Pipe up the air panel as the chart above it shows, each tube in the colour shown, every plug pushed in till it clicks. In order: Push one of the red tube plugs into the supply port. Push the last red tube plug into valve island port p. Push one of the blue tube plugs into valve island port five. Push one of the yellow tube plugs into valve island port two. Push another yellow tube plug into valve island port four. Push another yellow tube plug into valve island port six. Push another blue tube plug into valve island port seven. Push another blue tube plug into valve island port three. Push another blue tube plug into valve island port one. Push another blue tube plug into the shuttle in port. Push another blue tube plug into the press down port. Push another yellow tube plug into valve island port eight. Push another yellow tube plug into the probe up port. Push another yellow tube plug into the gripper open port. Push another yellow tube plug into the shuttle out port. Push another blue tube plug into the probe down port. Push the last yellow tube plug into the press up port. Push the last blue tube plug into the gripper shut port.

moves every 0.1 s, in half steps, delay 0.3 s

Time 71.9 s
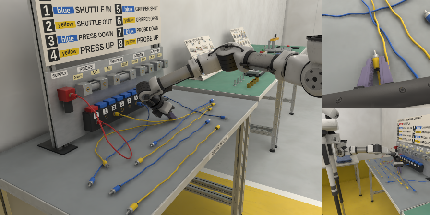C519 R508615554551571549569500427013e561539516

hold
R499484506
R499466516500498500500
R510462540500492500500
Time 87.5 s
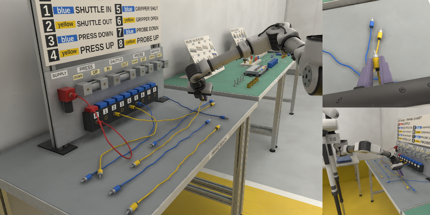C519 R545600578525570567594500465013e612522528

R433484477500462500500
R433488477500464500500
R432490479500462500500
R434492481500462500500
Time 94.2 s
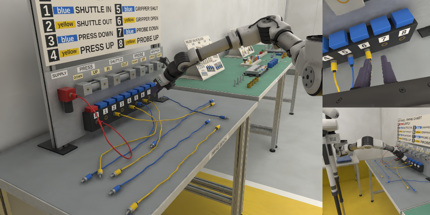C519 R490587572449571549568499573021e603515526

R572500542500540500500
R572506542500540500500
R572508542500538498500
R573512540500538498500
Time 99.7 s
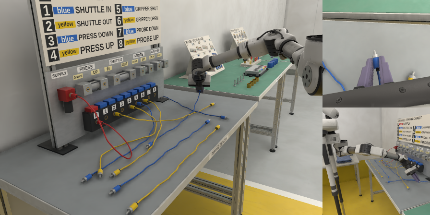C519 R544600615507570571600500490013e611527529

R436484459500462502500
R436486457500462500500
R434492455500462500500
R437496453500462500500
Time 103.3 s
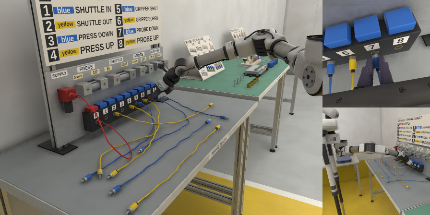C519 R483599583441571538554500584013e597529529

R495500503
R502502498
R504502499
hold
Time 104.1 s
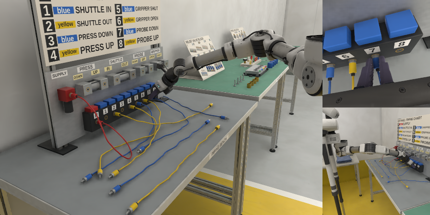C519 R482599583440571538554500584013e597529529

R502500498500500500514
R502500498500500500509
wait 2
R502500498
hold
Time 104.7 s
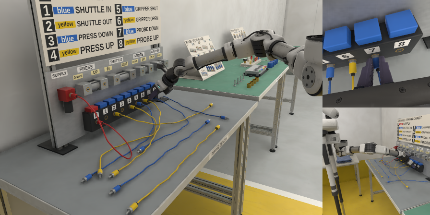C519 R482599583440570539554500584015e597529529

hold
hold
R511486494500500500503e512480498
R520470487e521464497
R529450482500508500500
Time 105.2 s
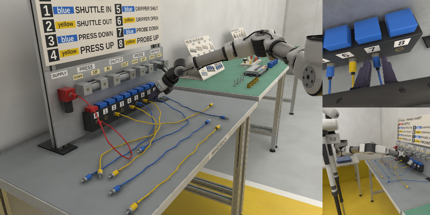C519 R483599583441571538554500584022e597529529

R534438477498518500496
R539432472500528500500e533436485
R544434467500534500500e536458490
R546438465500538500506e539482496
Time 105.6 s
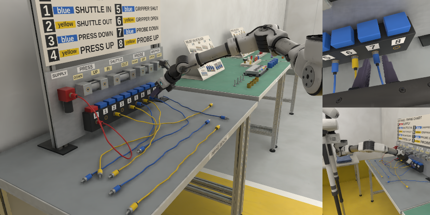C519 R488590580443571542559500581025e602519528

R548440463498538500500e538498500
R553448460500538500500e534506501
R558456457500540500500e530512503
R562468453500540500500e520500499
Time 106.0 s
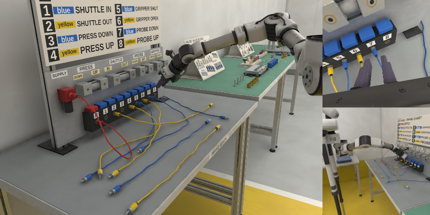C519 R496578573453570553575500566021e610513526

R563478451500540498500e516498499
R565492450500540498500e512510502
R565504452498540500500e506512503
R565520452498540500500
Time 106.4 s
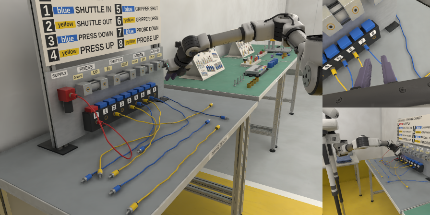C519 R508570564468570564590500544021e616514526

R562530453498540498500
R558542455500538498500
R554550456500540498500
R551558460498540500500e475516506
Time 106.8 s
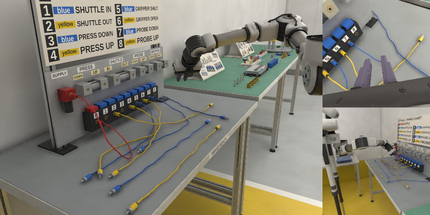C519 R523572553489571570599500515021e616515527

R547560461498540500500e469512505
R546564465498540498500e466522507
R540568466500538498500e461520506
R537570470500538500500e457514501
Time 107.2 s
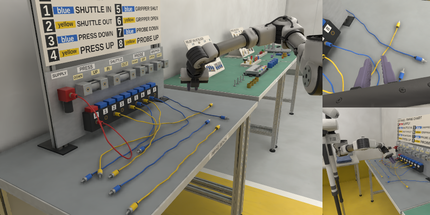C519 R533583545508571570599501487021e612518528

R532564475500538500500e456506499
R528558478498538500500e452508496
R521552483498536500500e460520500
R512544490498528500500
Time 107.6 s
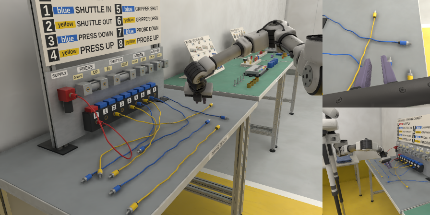C519 R540595540525570567594501465021e604521528

R507536495500518500500
R502520498
R500508498
hold
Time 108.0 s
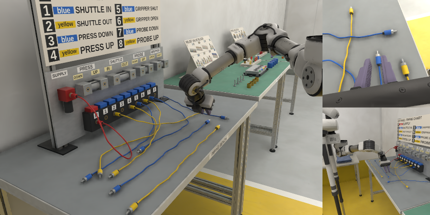C519 R544606537540571559583500444021e598526528

R500500500
hold
R503506507
R508516515
R513528522
R511532522500502500500
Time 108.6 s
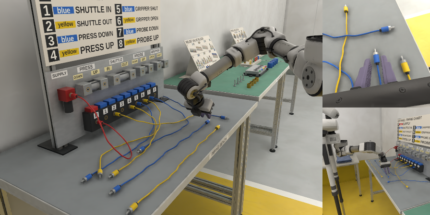C519 R544607537540570559582500443021e597527528

R508530515
R503526507
R502518500
hold
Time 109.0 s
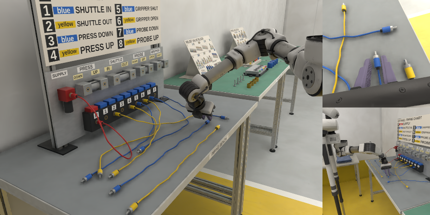C519 R546613541541570558582500442021e599530529

hold
R500500500500500500479
hold
hold
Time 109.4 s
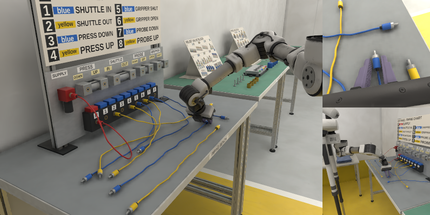C519 R547615541541570558582500442021e598531529

hold
hold
hold
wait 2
R498480500
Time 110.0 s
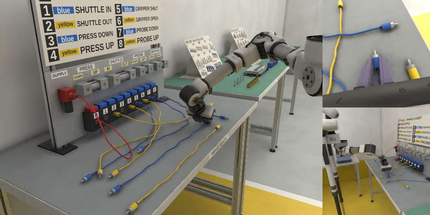C519 R547615541541570558582500442013e598531529

R496460501500498500500
R485444508500486500500
R472442512500476500500
R459446514500466500500
R453456515500464500500
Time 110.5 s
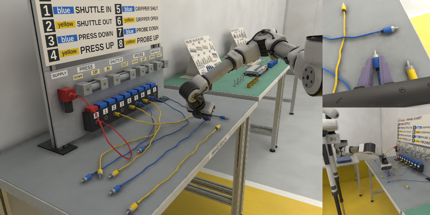C519 R545609542539571559584500445013e600526529

R449464514500462500500
R447468512500462500500
R446470509500462500500
R440472507500462500500
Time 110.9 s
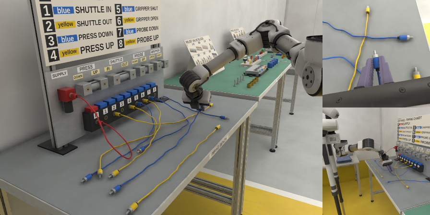C519 R536599544523571567594500467013e601519527

R435476504500462500500
R431478499500462502500
R430480497500462502500e499512504
R426482494500462500500e497524508
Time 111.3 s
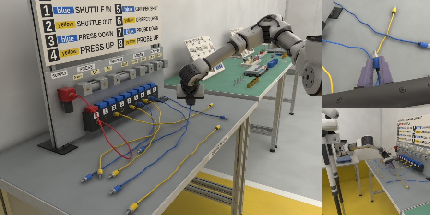C519 R524594546505571571600499493013e600515526

R424486492500462500500e489518504
R423488490500462500500e484504499
R423492488500462502500
R425496486500462502500
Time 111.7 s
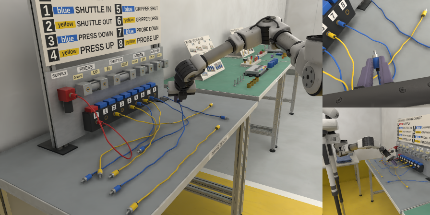C519 R509590545487571569598499520013e599517526

R428502484500462502500
R430506481500462500500
R432512479500462500500
R433518477500462500500
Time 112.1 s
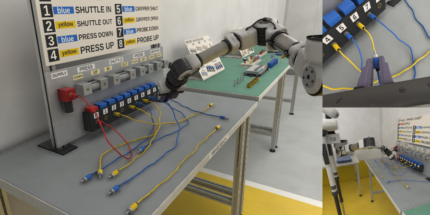C519 R492589541466571562588500548013e595518526

R433522475500462502500
R433524475500462502500
R431526477500462502500e472522498
R428528482500466500500e464518494
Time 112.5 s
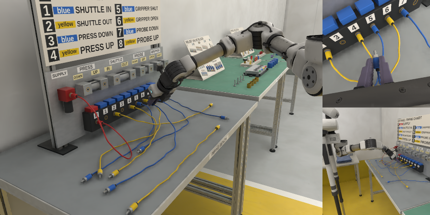C519 R478593537451571551572500569013e591522526

R432522495500474500500
R440514507500484500500
R457506515500492502500
R471502514
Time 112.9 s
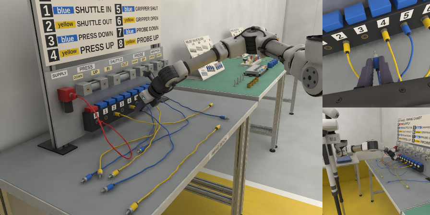C519 R466598534442571540557500582013e584527525

R486500510
hold
hold
hold
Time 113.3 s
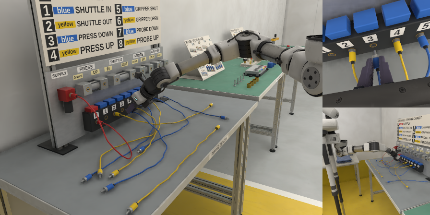C519 R459598536440571538554500584013e579529524

R495500505
R489502506
R485502508
R484502510
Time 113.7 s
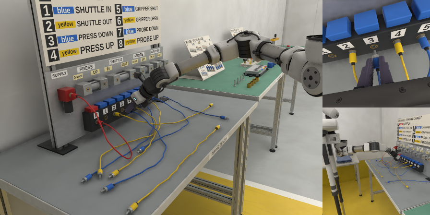C519 R458598537440570538554500584013e579529524

R484500512
R484498512
R482500513
R482500513
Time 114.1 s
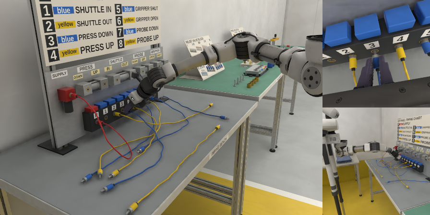C519 R456599538440571538554500584013e576530523

R484500512
hold
R495500503
R502500500
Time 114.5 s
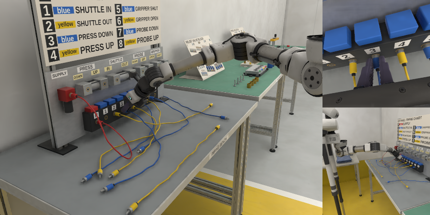C519 R454599539441571538554500584013e575531523

R502500498
hold
hold
hold
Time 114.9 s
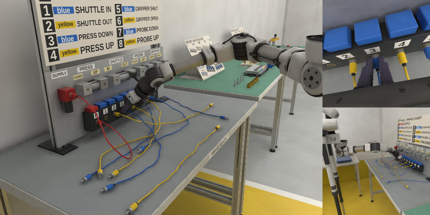C519 R454599539440570538554500584013e575531523

R502498500500500500514
R502498500500500500508
hold
hold
hold
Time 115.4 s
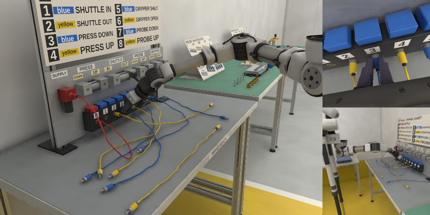C519 R454599539440570538554500584017e575531523

R500502500
Re496492497
hold
hold
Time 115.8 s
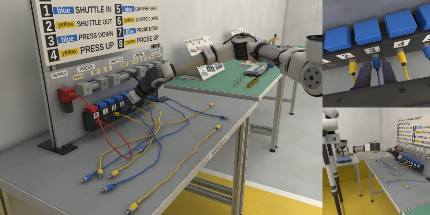C519 R454598539440570538554500584021e576531523

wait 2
R509484493500500500506
R520468487500498500500
R533454485500490500500
R539448486500480500500
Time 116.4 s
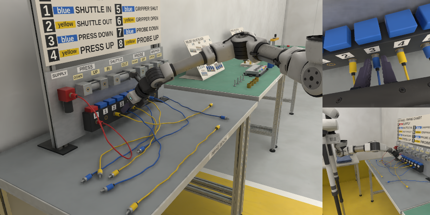C519 R454599539440570538554500584021e576529523

R544444493500470500500
R547442495500464500500
R553446500500462498500
R554450503500460498500
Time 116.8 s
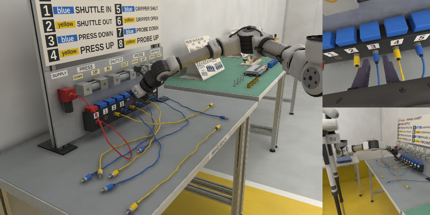C519 R461589536437570533546500589027e586522525

R556454507498460500500
R555458509498458500500
R557462509500458500500
R559466510500458500500
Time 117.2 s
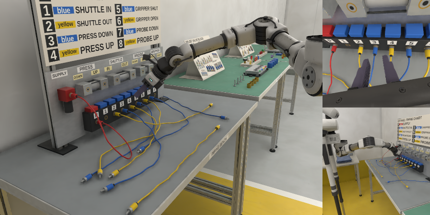C519 R472578536431571515521499598027e602517527

R561470510500460502500
R563474512498460502500
R563482512498460500500
R563486512498458500500
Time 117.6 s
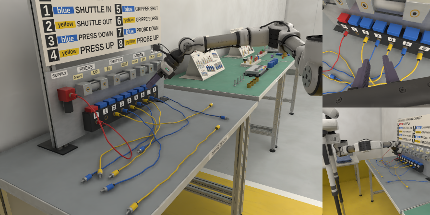C519 R484571538430571495493499600027e616526529

R565492512500458500500
R566494515500460500500
R565500512500460498500
R565504512500460498500
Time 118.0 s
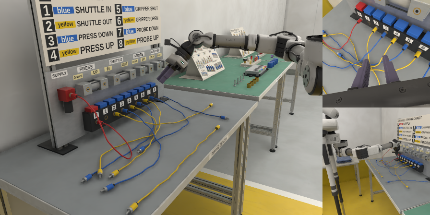C519 R496567541433570475465500594027e622536530

R563510512498460498500
R565512514498460500500
R563518514500460500500
R563522512500460498500
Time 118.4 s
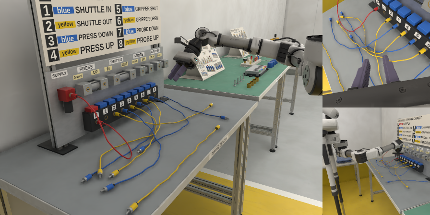C519 R510567543443571458441499581027e624541530

R561526512500460498500
R561528512500460498500
R559530512500460498500
R559532512500460498500
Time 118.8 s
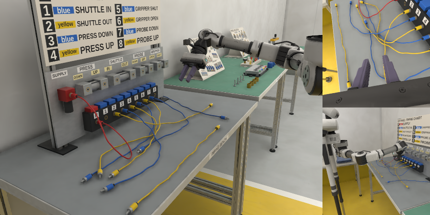C519 R523570546457571444421500561027e622544530

R557536511500460500500e481498503
R557540511500460500500e483482503
R555540511500460498500
R553542511500460498500
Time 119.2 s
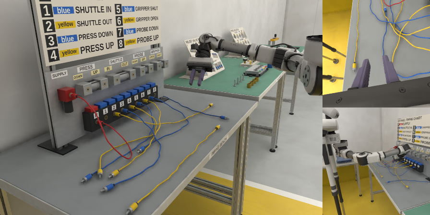C519 R535576549474571434407500537027e619546530

R551548510500460498500
R551550512500460500500e476452500
R549550510500460500500e471438501
R551546512502460500500e471458501
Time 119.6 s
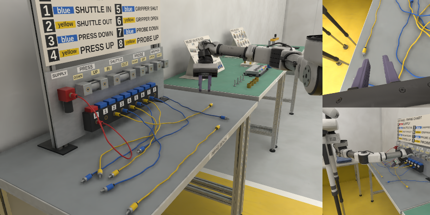C519 R547586551496570429400500506027e615545531

R543552507500460500500e474492500
R539550510502460498500
R533544507502460498500
R527540506500462500500
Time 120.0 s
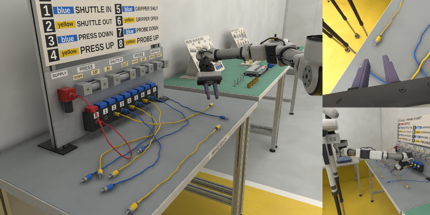C519 R556595553513570430402499481027e610537531

R518536503500472500500
R508532501500482500500
R502518500
hold
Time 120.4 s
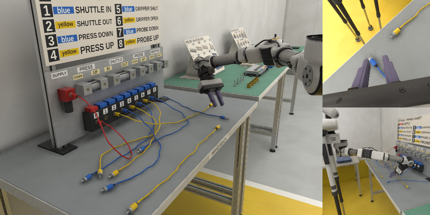C519 R562603555531570436410500456027e606540531

R500500500
hold
hold
R509512491
R517522482
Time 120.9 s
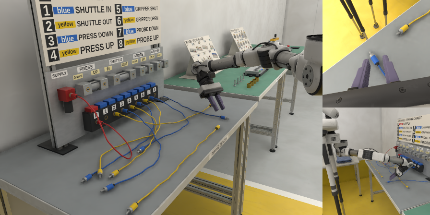C519 R563607555534570438413500451027e605541531

R521532481
R517532484500502500500
R509530491
R503522496
